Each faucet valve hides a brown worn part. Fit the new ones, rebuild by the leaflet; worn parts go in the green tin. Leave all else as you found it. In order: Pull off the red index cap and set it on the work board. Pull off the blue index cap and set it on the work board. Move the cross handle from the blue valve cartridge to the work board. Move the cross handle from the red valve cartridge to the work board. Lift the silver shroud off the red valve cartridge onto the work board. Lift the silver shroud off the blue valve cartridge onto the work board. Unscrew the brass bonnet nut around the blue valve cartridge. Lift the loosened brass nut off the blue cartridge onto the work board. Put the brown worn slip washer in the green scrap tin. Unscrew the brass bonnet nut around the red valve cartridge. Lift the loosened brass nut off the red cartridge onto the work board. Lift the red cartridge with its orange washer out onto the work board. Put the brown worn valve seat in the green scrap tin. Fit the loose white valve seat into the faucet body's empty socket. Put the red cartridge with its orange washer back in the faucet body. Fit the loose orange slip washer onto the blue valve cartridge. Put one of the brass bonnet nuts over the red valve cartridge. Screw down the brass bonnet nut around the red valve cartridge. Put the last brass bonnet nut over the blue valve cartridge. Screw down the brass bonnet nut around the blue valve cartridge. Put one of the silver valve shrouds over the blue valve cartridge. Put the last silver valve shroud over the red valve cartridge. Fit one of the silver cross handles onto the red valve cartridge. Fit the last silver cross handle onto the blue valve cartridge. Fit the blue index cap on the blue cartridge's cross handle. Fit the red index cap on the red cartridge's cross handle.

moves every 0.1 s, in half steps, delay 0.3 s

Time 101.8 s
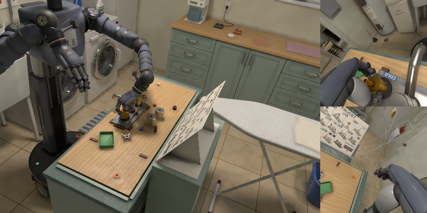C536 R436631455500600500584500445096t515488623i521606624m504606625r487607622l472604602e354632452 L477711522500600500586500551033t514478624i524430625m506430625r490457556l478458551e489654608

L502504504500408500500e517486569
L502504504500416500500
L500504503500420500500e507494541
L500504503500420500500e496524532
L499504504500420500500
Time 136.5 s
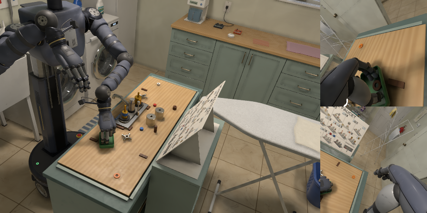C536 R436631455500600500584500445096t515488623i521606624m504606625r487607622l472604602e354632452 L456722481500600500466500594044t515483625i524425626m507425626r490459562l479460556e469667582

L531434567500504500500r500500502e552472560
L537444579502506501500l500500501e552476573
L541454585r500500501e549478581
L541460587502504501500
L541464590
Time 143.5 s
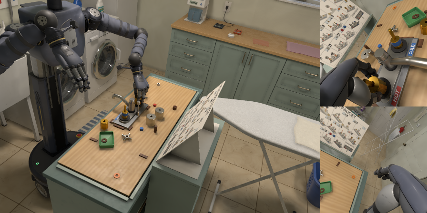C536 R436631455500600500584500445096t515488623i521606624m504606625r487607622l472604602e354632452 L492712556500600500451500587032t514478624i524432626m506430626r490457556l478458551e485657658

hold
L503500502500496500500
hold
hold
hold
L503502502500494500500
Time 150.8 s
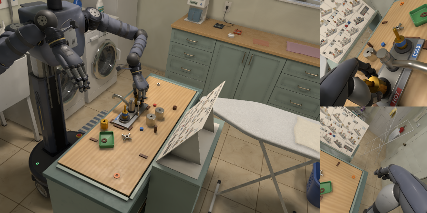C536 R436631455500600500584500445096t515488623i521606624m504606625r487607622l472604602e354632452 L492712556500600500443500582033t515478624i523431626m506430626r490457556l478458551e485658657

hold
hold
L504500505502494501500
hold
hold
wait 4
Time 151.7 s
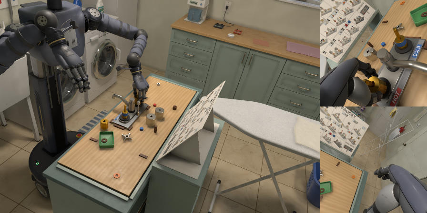C536 R436631455500600500584500445096t515488623i521606624m504606625r487607622l472604602e354632452 L492712556500600500442500581033t515478624i523431626m506430626r490457556l478458551e485658657

hold
hold
L503502502500494500500
hold
hold
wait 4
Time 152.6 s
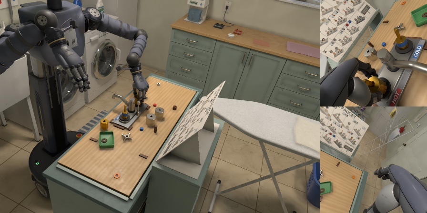C536 R436631455500600500584500445096t515488623i521606624m504606625r487607622l472604602e354632452 L492712556500600500441500581033t515478624i523431626m506430626r490457556l478458551e485659657

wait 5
L504500505500494500500
Lt509470490m500515495
hold
hold
hold
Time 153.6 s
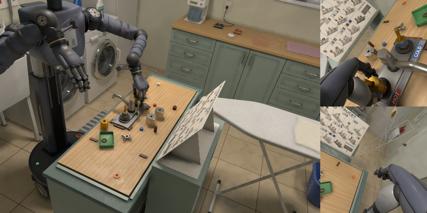C536 R436631455500600500584500445096t515488623i521606624m504606625r487607622l472604602e354632452 L492712556500600500440500580033t515478624i523431626m506430626r490457556l478458551e485659657

hold
hold
L503502502501494498500
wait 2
L505502504502496501500
hold
L504500505500496500500
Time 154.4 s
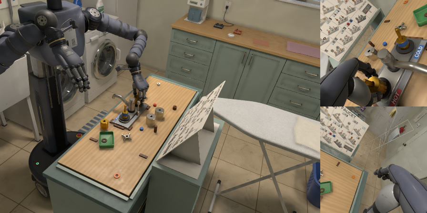C536 R435631455500600500584500445096t515488623i521606624m504606625r487607622l472604602e354632452 L492712556500600500439500579033t515478624i523431626m506430626r490457556l478458551e485659657

hold
hold
hold
hold
hold
hold
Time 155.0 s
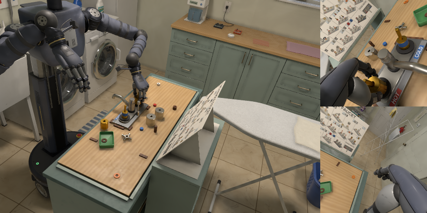C536 R436631455500600500584500445096t515488623i521606624m504606625r487607622l472604602e354632452 L492712556500600500439500579033t515478624i523431626m506430626r490457556l478458551e485659657

hold
L503502502500494500500
hold
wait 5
L504500505503494500500
hold
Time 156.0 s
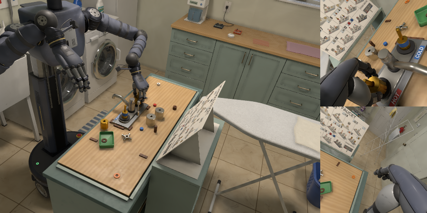C536 R436631455500600500584500445096t515488623i521606624m504606625r487607622l472604602e354632452 L492712556500600500438500578033t515478624i523431626m506430626r490457556l478458551e485659657

hold
L504502505500496500500
hold
L505502504500494500500
Le504494498
hold
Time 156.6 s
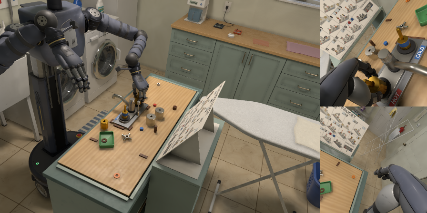C536 R435631455500600500584500445096t515488623i521606624m504606625r487607622l472604602e354632452 L492712556500600500437500578033t515478624i523431626m506429626r490457556l478458551e485659656

hold
hold
hold
hold
hold
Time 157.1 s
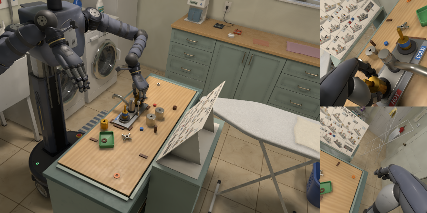C536 R435631455500600500584500445096t515488623i521606624m504606625r487607622l472604602e354632452 L492712556500600500436500577033t515478624i523431626m507430626r490457556l478458551e485659656

hold
hold
L504500505500494500500
hold
hold
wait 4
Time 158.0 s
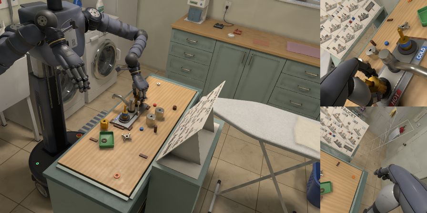C536 R436631455500600500584500445096t515488623i521606624m504606625r487607622l472604602e354632452 L492712556500600500435500576033t515478624i523431626m507429626r490457556l478458551e485659656

hold
L503502502502494501500
hold
hold
Lt511471490i497516495
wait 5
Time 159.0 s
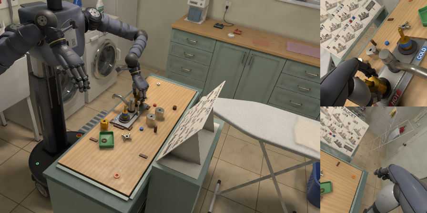C536 R436631455500600500584500445096t515488623i521606624m504606625r487607622l472604602e354632452 L492712556500600500434500575033t515478624i523431626m506430626r490457556l478458551e485659656

L504500505500494500500
Lt511470490i497517495
hold
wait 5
L503502502501494498500
hold
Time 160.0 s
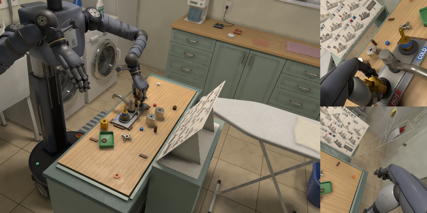C536 R436631455500600500584500445096t515488623i521606624m504606625r487607622l472604602e354632452 L492712556500600500434500575033t515478624i524431626m507429626r490457556l478458551e485659656

hold
hold
hold
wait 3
L503500502502496501500
hold
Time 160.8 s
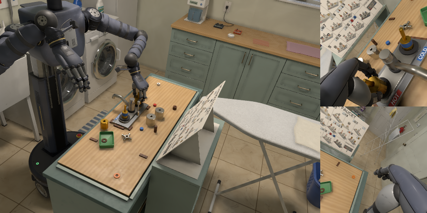C536 R436631455500600500584500445096t515488623i521606624m504606625r487607622l472604602e354632452 L492712556500600500433500574033t515478624i524431626m507430626r490457556l478458551e485659655

hold
L502500504500496500500
hold
hold
L502502504500496500500
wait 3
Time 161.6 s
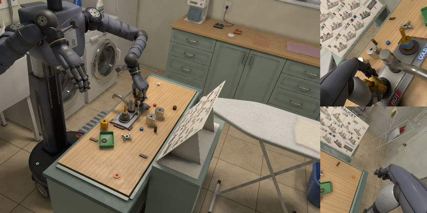C536 R436631455500600500584500445096t515488623i521606624m504606625r487607622l472604602e354632452 L492712556500600500432500574033t516478624i524431626m507430626r490457556l478458551e485659655

hold
hold
L503500502502494501500t509470490m499516494
hold
L503502502500496500500
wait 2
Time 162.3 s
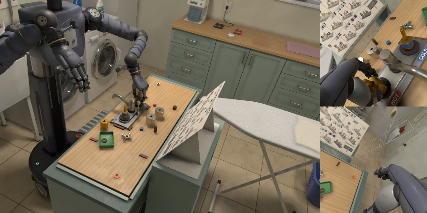C536 R436631455500600500584500445096t515488623i521606624m504606625r487607622l472604602e354632452 L492712556500600500431500573033t515478624i524431626m506430626r490457556l478458551e485659655

hold
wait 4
L502500504500494500500
hold
hold
hold
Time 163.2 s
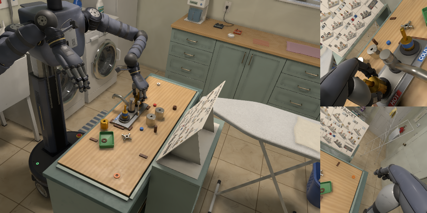C536 R436631455500600500584500445096t515488623i521606624m504606625r487607622l472604602e354632452 L492712556500600500431500573033t515478624i523431626m506430626r490457556l478458551e485660655

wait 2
L503502502502496501500
L503500502502494501500
hold
L502502504500494500500
hold
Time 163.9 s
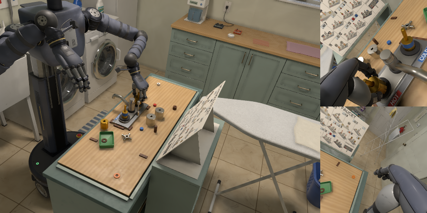C536 R436631455500600500584500445096t515488623i521606624m504606625r487607622l472604602e354632452 L492712556500600500430500571033t515478624i524431626m506430626r490457556l478458551e485660655

L502500504501494498500
hold
hold
hold
hold
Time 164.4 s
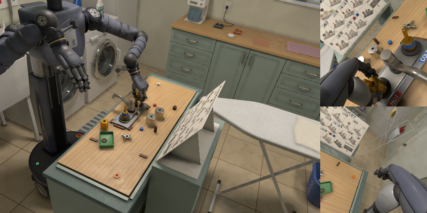C536 R436631455500600500584500445096t515488623i521606624m504606625r487607622l472604602e354632452 L492712556500600500429500570033t515478624i524431626m506430626r490457556l478458551e485660654

Lt508469490
hold
L505502504500494500500
hold
hold
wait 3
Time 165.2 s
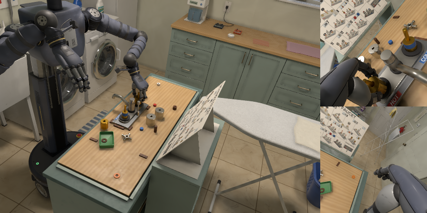C536 R435631455500600500584500445096t515488623i521606624m504606625r487607622l472604602e354632452 L492712556500600500428500569032t515478624i523431626m506430626r490457556l478458551e485660654

L504500505502496501500
hold
L505502504500494500500
hold
hold
hold
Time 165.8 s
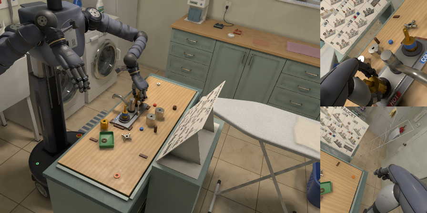C536 R436631455500600500584500445096t515488623i521606624m504606625r487607622l472604602e354632452 L492712556500600500427500569032t515478624i523431626m506430626r490457556l478458551e485660654

hold
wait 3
L502500504502494501500
hold
hold
hold
